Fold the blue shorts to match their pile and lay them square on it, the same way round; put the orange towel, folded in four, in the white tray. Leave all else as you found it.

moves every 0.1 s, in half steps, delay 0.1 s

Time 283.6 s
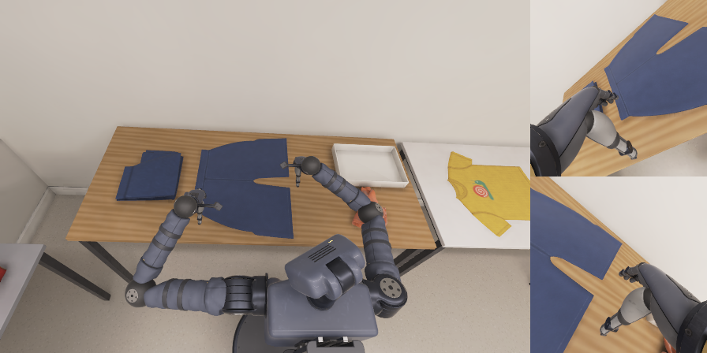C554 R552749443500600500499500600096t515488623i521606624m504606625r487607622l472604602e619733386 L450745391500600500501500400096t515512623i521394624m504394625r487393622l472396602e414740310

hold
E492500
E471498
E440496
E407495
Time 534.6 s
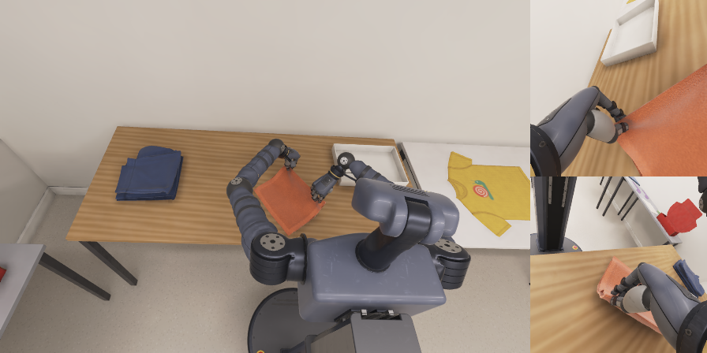C554 R579763418498600499421498439000t514537626i521552626m503553625r487548622l472549609e650713380 L548765466500600500419500442003t517468624i521451625m508451625r487453621l472451609e489703387

R478464484 L483466489
R478462484500502500500 L481464490
R476460483 L479462490500502500500
R474460483500504500500 L479462488e470478496
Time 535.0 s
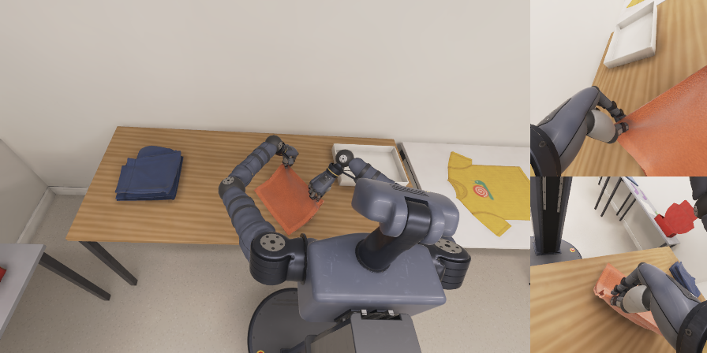C554 R574755415499600499420498440000t514537626i521552626m503553625r487548622l472549609e650712381 L544758464500600500418500442003t517468624i521451625m508451625r487453621l472451609e482700385

R472458484e496484511 L479462488500504500500
R472458484500504500500 L477460489
R472458484498504500500 L477460489500504500500
R470456484498506500500 L477458489500506500500
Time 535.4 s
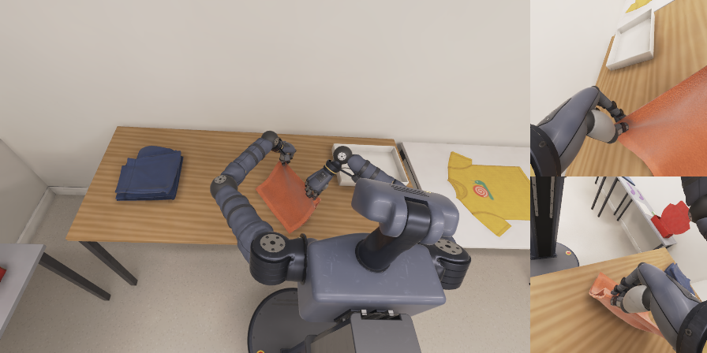C554 R568746412499600499419499442000t514537626i521552626m503553625r487548622l472549609e649709384 L540749461500600500417500444003t517468624i521451625m508451625r487453621l472451609e476696384

R467456483500506500500 L477458489
R467458483 L475460489500504500500
R467462483500504500500 L475460489500506500500
R468464485500506500500 L475462489
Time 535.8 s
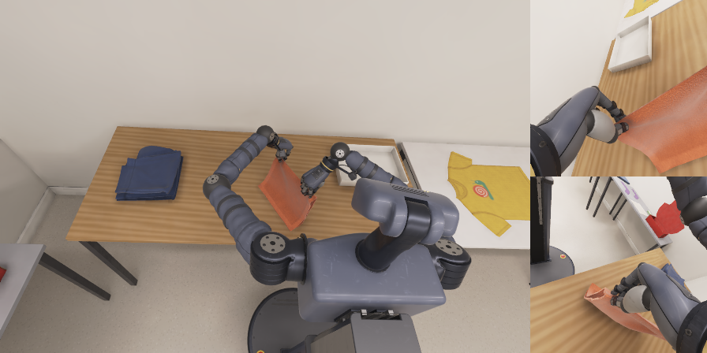C554 R561737408499600499417498445000t514537626i521552626m503553625r487548622l472549609e646706386 L535741459500600500415500447003t517468624i521451625m508451625r487453621l472451609e470693382

R468466485 L475464491498504500500
R468470485500504500500 L477466491498504500500
R467474483500504500500 L479468490500504500500
R470476484500506500500 L479472490500504500500
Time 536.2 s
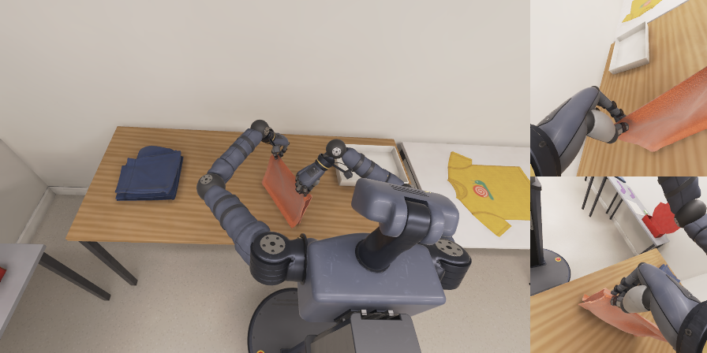C554 R554730405499600499415498448000t514537626i521552626m503553625r487548622l472549609e641704388 L530733457500600500414500450003t517468624i521450625m508451625r487453621l472451609e466690380

R468480485500508502500 L480474492500506500500
R468482485500510502500 L482476492500508500500t503461481
R470484486500510500500 L482478492500510500500
R470484486500510500500 L484480491500512500500e491486496
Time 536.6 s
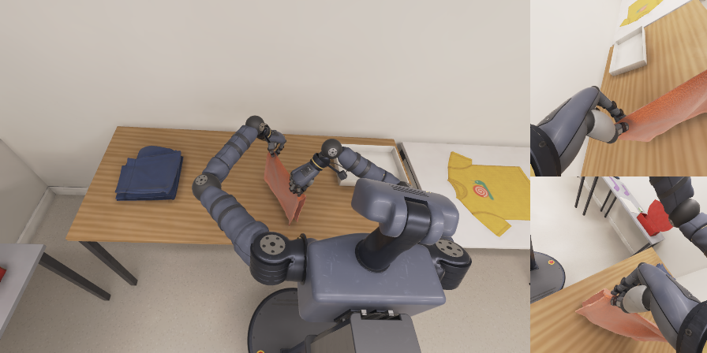C554 R547725402498600499412498453000t514537626i521552626m503553625r487548622l472549609e637703389 L525727455500600500412500453003t518468624i521450625m508451625r487453621l472451609e463688378

R470486486500510500500 L484482493500512500500
R470488486500510500500 L484484493500512500500
R470490486500510500500 L484484493500512500500
R471490488500508500500 L484486493500512500500
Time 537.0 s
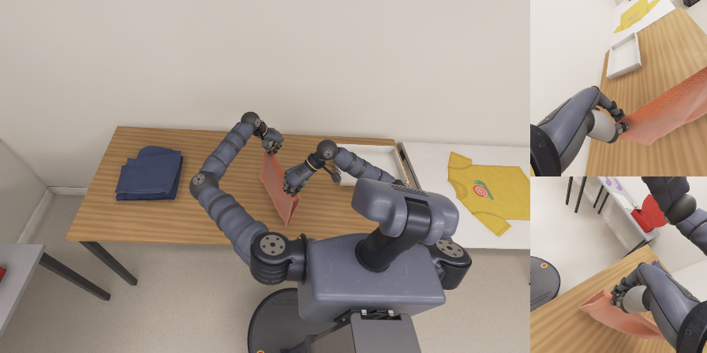C554 R541722399499600499409498459000t514537626i521552626m503553625r487548622l472549609e633701390 L522723453500600500408500461003t518468624i521450625m508451625r487453621l472451609e462685377

R473490488500508502500 L486488493500510500500
L493492495500506500500
R497498495
hold
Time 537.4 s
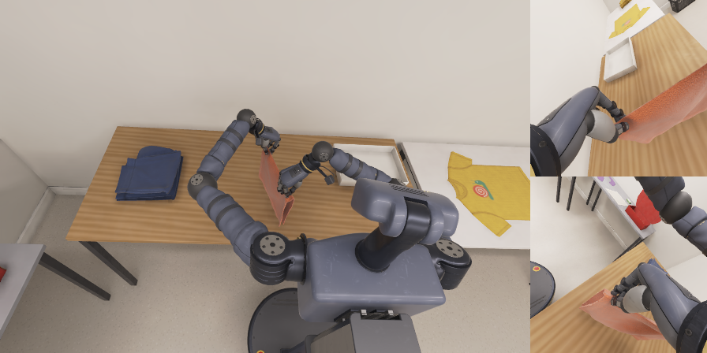C554 R535721397498600500407498464000t514537626i521552626m503553625r487548622l472549609e629701391 L519721452500600501405500467003t518468624i521450626m508451625r487453621l472451609e461685377

hold
R500500500
L498498500
hold
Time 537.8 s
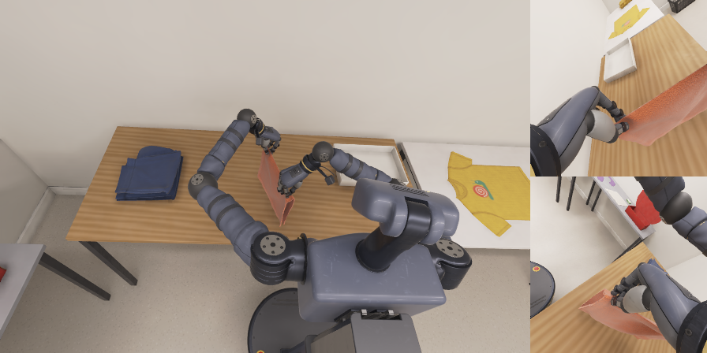C554 R536721397498600500407498465000t514537626i521552626m503553625r487548622l472549609e629701391 L519721452500600500405500468003t518468624i521450626m508451625r487453621l472451609e461685377

Re501496504 Le500502502
Re499500506 Le501506504
R502498500e497506505 Le501510504
Re495510505 L500498500e503512503
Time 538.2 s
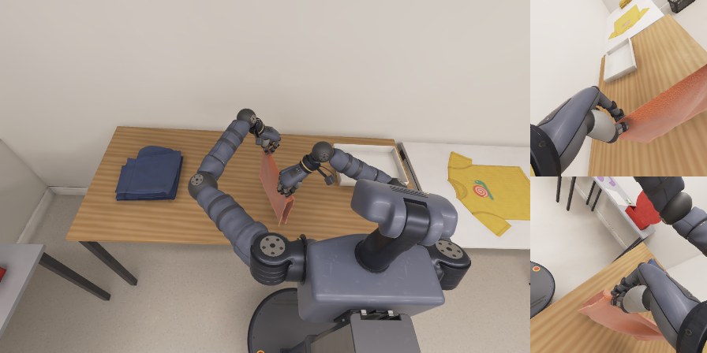C554 R535721397498600500407498464000t514537626i521552626m503553625r487548622l472549609e630701392 L519721452500600501405500468003t518468624i521450626m508451625r487453621l472451609e461685377

Re495510507 Le503514505
Re494514508 Le503518505
Re492514508 Le503520505
R500498500e492516508 Le504520507
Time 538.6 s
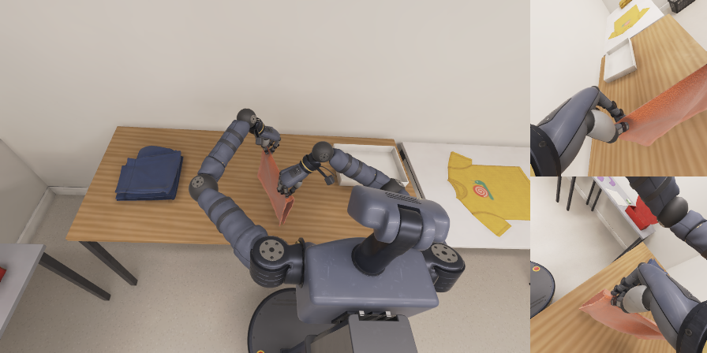C554 R535721397498600500407498464000t514537626i521552626m503553625r487548622l472549609e629703393 L519721452500600500405500468003t518468624i521450626m508451625r487453621l472451609e461689378

Re492516508 Le506522507
Re491516506 Le506522507
Re493514506 Le506518507
Re493514506 Le506518507
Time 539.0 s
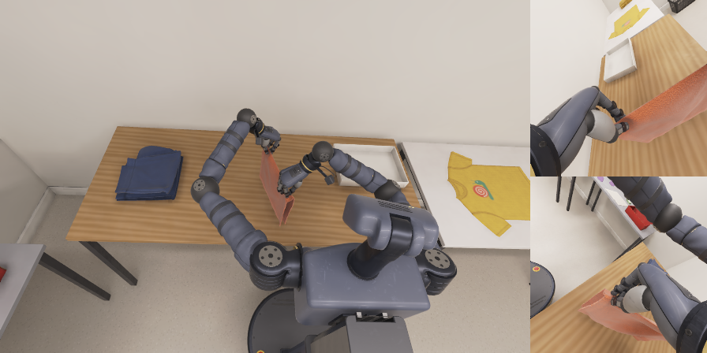C554 R535720397498600500407498464000t514537626i521552626m503553625r487548622l472549609e627707394 L519720452500600501405500468003t518468624i521450626m508451625r487453621l472451609e462693379

Re493514506 Le506520507
Re491514506 Le508520506
Re491516506 Le508520506
Re491516504 Le510522508
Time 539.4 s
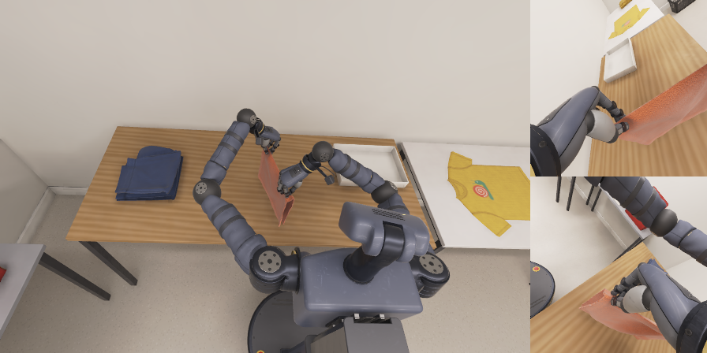C554 R535720397498600500407498464000t514537626i521552626m503553625r487548622l472549609e626710395 L519721452500600500405500468003t518468624i521450626m508451625r487453621l472451609e463698380

Re491514504 Le510520506
R500500498e493512504 L500500500e508518506
Re495510503 Le508516506
L500500500
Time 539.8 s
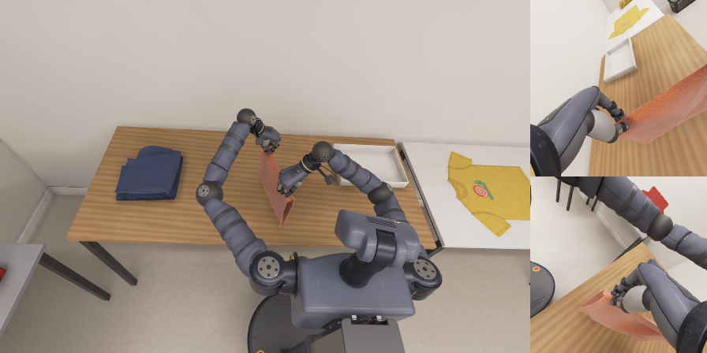C554 R535721397498600500407498464000t514537626i521552626m503553625r487548622l472549609e624714396 L519721452500600501405500468003t518468624i521450626m508451625r487453621l472451609e464702381

R502500500e496506501 Le505506503
R502502498
hold
hold
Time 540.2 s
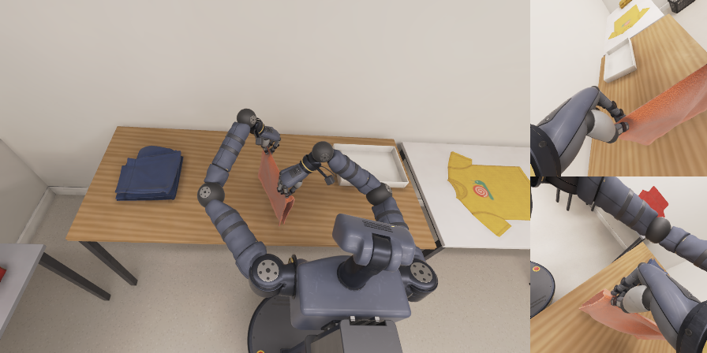C554 R535721397498600500407498464000t514537626i521552626m503553625r487548622l472549609e623715396 L519721452500600500405500468003t518468624i521450626m508451625r487453621l472451609e465704382

hold
hold
R483502496 L483502496
R465502491e480482500 L465502491498500500500
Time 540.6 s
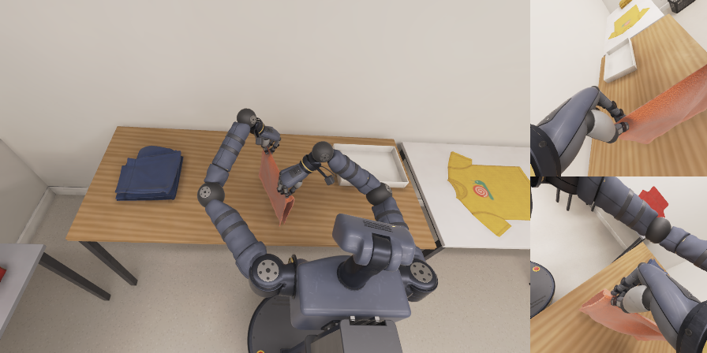C554 R535721397498600500407498464000t514537626i521552626m503553625r487548622l472549609e623715396 L519721452500600500405500468003t518468624i521450626m508451625r487453621l472451609e465704382

R461504490498500498500e480474500 L459504491
R468504493e488470501 L464506494
R476508495e494474501 L476508495
R485510497e497482503 L485510497
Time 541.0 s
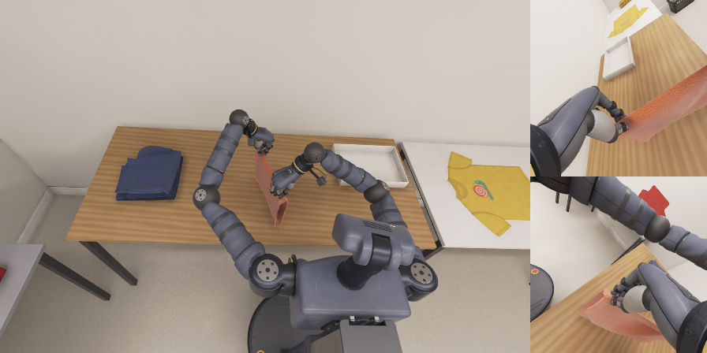C554 R528721395499600499407498464000t514537626i521552626m503553625r487548622l472549609e619710396 L511721450500600500405500468003t518468624i521450626m508451625r487453621l472451609e461705379

R493512497e502492502 L494512499
R500516500e511498502 L500514500
R509524502e521500501 L507524503
R515530505e525506503 L514530507
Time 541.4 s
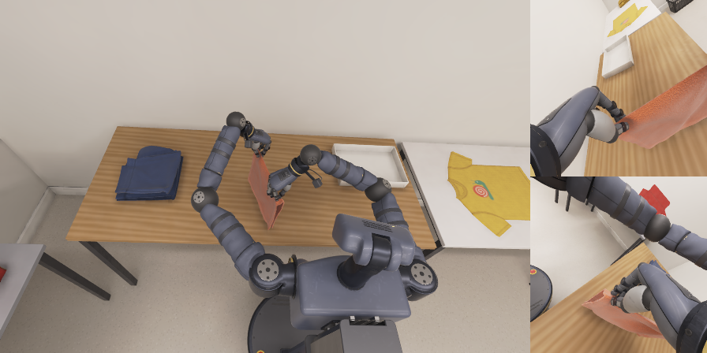C554 R526724395499600499407498464000t514537626i521552626m503553625r487548622l472549609e620708397 L509724450500600500405500468003t518468624i521450626m508451625r487453621l472451609e460706378

R522530507 L520532508498500502500
R522528507 L522528507
R524526507498500502500 L525524509500500502500
R526524506499500504500 L526524508500500502500
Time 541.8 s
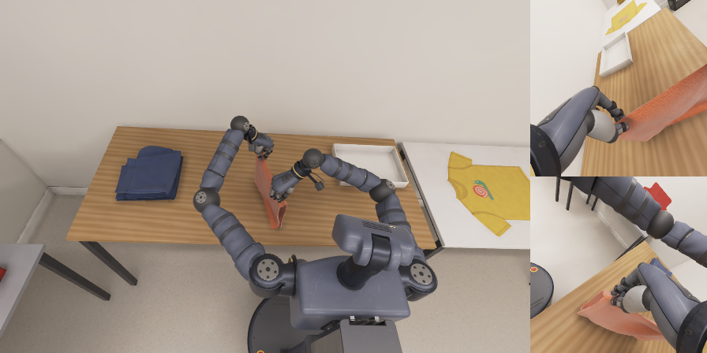C554 R529730396498600499407498465000t514537626i521552626m503553625r487548622l472549609e625710397 L512730451499600499405499468003t518468624i521450626m508451625r487453621l472451609e461709379

R530524508 L528524508499500504500
R533524509498500502500 L533524509
R535524509498500502500 L535524511499500504500
R537524508499500504500 L535524511
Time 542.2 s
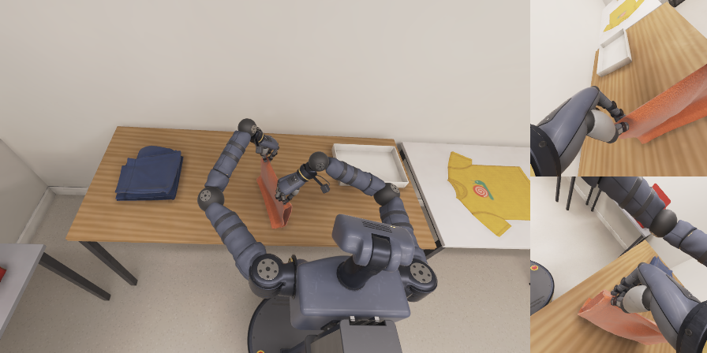C554 R535735398496600498407496464000t514537626i521552626m503553625r487548622l472549609e632716396 L518735453497600498405497468003t518468624i521450625m508451625r487453621l472451609e465711382

R537526508499500504500 L535526509500500502500
R535526509 L535528509499500504500
R535528509498500502500e530536487 L533528511
R535530511499500504500e533538484 L535528511499500504500
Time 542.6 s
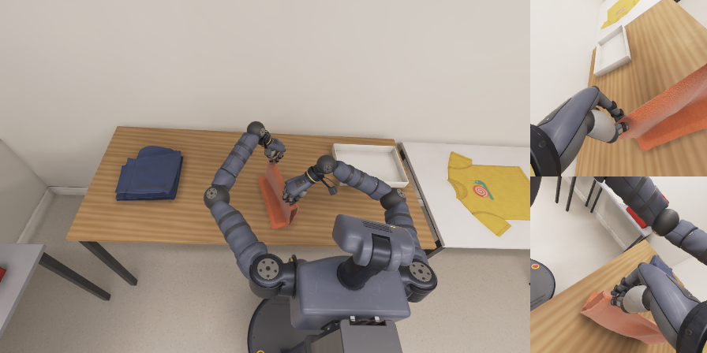C554 R543742400493600497407493465000t513537626i521552626m503553625r487548622l472549609e640721395 L527742455494600497406494468003t518468624i521450625m508451625r487453621l472451609e470713385

R535530509499500506500e535532484 L535530509499500506500
R535530509497500505500e537528483 L535530509499500506500
R535530509497500505500e533524484 L535530511499500504500
R535530509499500504500 L533530511499500504500
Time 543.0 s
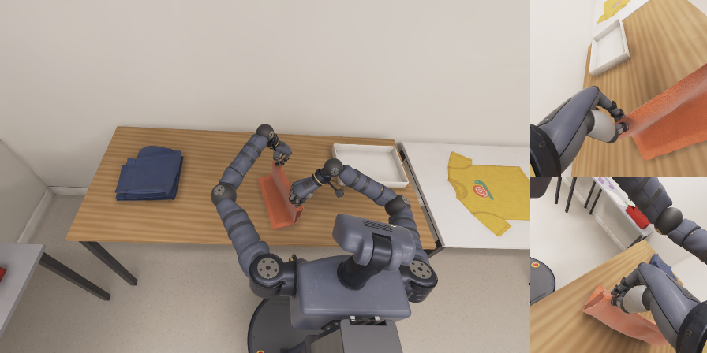C554 R551748402489599496407488465000t513537626i521552626m503553625r487548622l472549609e647729391 L534748457490599497406490468003t518468624i521450625m508451625r487453621l472451609e476714388

R533530509499500504500 L533530509499500504500
R533532509499500504500 L533530509499500504500
R533532509499500504500 L533530509499500506500
R533530509499500504500 L533530509499500506500
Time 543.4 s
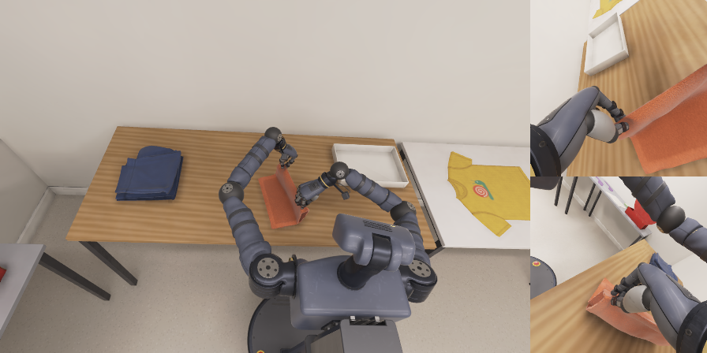C554 R558755405486599495408485465000t513537626i521552626m503553625r487548622l472549609e654734387 L541755459487599495406486468003t518468624i521450625m508451625r487453621l472451609e483716391

R532528507497500505500 L533530509499500504500
R532528507497500505500 L531528510499500504500
R531528510499500504500 L529528510499500504500
R530528508499500504500 L529526510499500504500
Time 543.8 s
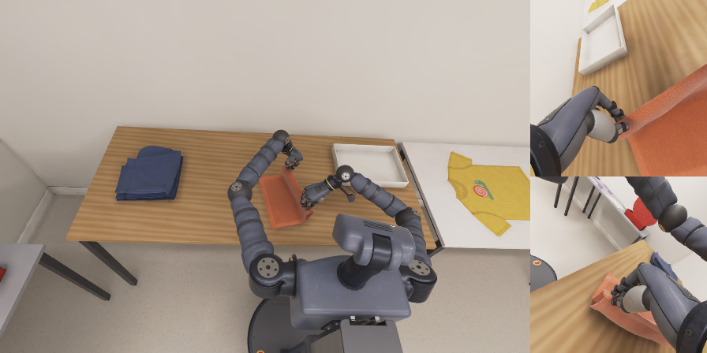C554 R565761406482598494408481465000t513538626i521552626m503553625r487548622l472549609e660739383 L548761461483598494407482468003t518468624i521450625m508451625r487453621l472451609e490718394

R530526508 L528526508499500504500
R528524508498500502500 L528524508499500504500
R528524508499500504500 L528524508501500504500
R526522506499500504500 L526524508501502504500
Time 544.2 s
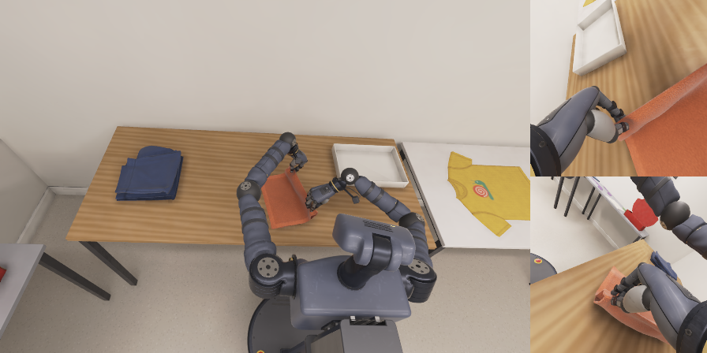C554 R571767408479598493409478465000t513538626i521552626m503553625r487548622l472549609e664742379 L554767463480598493407479468003t518468624i521450625m508451625r487453621l472451609e499719395

R526522506499500504500 L524522507499502504500
R524522507 L524520507499500504500
R524522505498500502500 L524520507
R522522505498500502500 L522522507499500504500
